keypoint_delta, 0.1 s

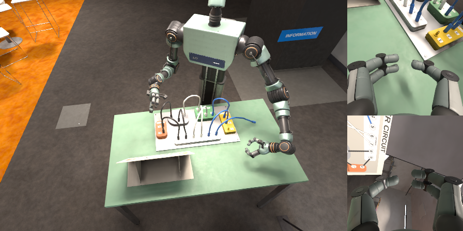R -150 812 691, 0 1 -100, 40 -92 -1, 23, tips 0 -20 129, 12 19 131, -12 20 131. L 427 1095 591, -67 64 38, 40 -12 91, 22, tips 0 20 130, 12 -19 130, -12 -19 131. Base. Camera 1188, -3 78 62, 100 4 0

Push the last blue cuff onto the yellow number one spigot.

R500500500500500500499500500t500500500i500500500m500500500 L506498496501504499502504498t500500500i500500500m500500500 B500500500
